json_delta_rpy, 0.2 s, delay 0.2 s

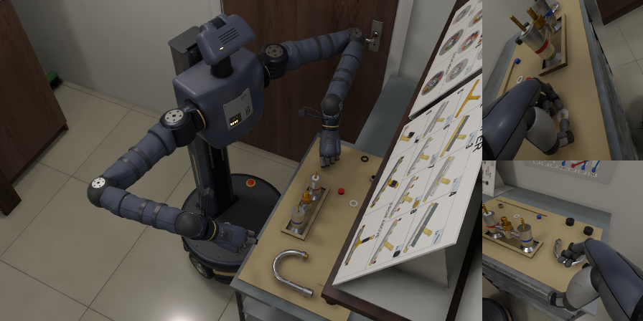R 457 -311 142, -20 45 -87, 91 41 0, 52, tips 15 13 124, 24 81 125, 6 80 125, -10 40 66, -21 40 59. L 383 165 4, -1 0 -100, -64 77 0, 8, tips 18 -29 107, 18 -62 107, 6 -44 73, -10 -40 66, -21 -39 59. Base. Camera 1143 -833 1556, -49 40 -77, 69 73 -7

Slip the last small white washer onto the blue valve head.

{"right": {"grip": 0.55}, "left": {"position": {"x": 0.0, "y": 0.4, "z": 2.3}, "grip": 0.00, "index": {"index_x": -0.3, "index_y": 1.1, "index_z": -0.1}, "middle": {"middle_x": 0.0, "middle_y": 0.0, "middle_z": -1.3}, "ring": {"ring_x": 0.0, "ring_y": 0.1, "ring_z": -1.7}, "little": {"little_x": -0.4, "little_y": -1.1, "little_z": -1.3}}}
